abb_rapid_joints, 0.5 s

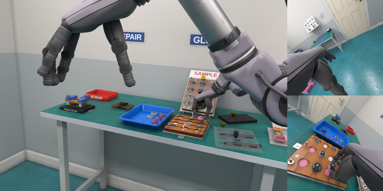R joints -40 29 114 -11 -48 61, 271 -431 61, 1 0 -100, 85 -52 0, 11, tips 15 28 124, 22 65 126, 5 45 63, -12 42 56, -28 40 51. L joints 34 -2 107 -2 -103 -1, 579 258 347, 0 0 -100, -100 0 0, 96, tips 15 12 123, 26 -105 124, 5 -106 125, -16 -106 122, -40 -102 103. Torso joints 552. Base. Camera 475 636 421, 6 -97 -25, -100 -7 4
T_ROB_R: MoveAbsJ [-39.8,28.7,114.3,-10.8,-48.4,60.8], vmax, fine, tool0;
T_ROB_R: g_MoveTo 11.4;
T_ROB_R: Set_thumb [14.8,28.3,124.0];
T_ROB_R: Set_index [22.0,64.9,125.5];
T_ROB_R: Set_middle [5.0,44.6,63.2];
T_ROB_R: Set_ring [-11.7,42.2,56.4];
T_ROB_R: Set_little [-27.6,39.6,51.4];
T_ROB_L: MoveAbsJ [33.5,-2.4,106.8,-2.4,-103.3,-0.7], vmax, fine, tool0;
T_ROB_L: g_MoveTo 96.0;
T_ROB_L: Set_thumb [15.0,12.0,123.1];
T_ROB_L: Set_index [25.9,-105.4,124.4];
T_ROB_L: Set_middle [5.0,-106.2,125.3];
T_ROB_L: Set_ring [-16.1,-106.3,121.7];
T_ROB_L: Set_little [-39.7,-102.0,103.2];
Set_torso [552.2];
Set_base [0.0,0.0,0.0];

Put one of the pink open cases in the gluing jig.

T_ROB_R: MoveAbsJ [-39.5,27.0,111.9,-11.7,-46.3,60.1], vmax, fine, tool0;
T_ROB_R: g_MoveTo 0.0;
T_ROB_R: Set_thumb [16.8,38.4,121.6];
T_ROB_R: Set_index [21.1,54.0,122.3];
T_ROB_R: Set_middle [5.0,44.7,63.1];
T_ROB_R: Set_ring [-11.5,41.4,57.0];
T_ROB_R: Set_little [-27.2,39.0,51.6];
T_ROB_L: MoveAbsJ [33.5,-2.4,106.8,-2.5,-103.3,-0.7], vmax, fine, tool0;
Set_base [0.0,0.2,0.0];
